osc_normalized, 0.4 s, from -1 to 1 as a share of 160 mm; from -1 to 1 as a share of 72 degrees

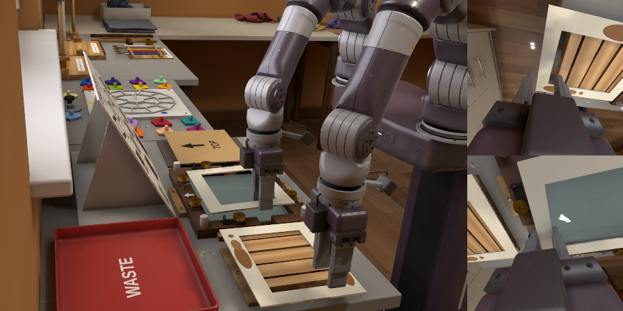R 420 114 49, -4 5 -100, -1 -100 -5, 28. L 419 413 77, -1 0 -100, -1 -100 0, 42. Base. Camera 804 1054 549, -30 -88 -37, -95 29 6

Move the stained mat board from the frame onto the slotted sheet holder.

[0.000, -0.009, -0.047, -0.001, 0.003, -0.003, 0.43, 0.000, 0.000, 0.000, 0.000, 0.000, 0.000, 0.10, 0.000, 0.000, 0.000]
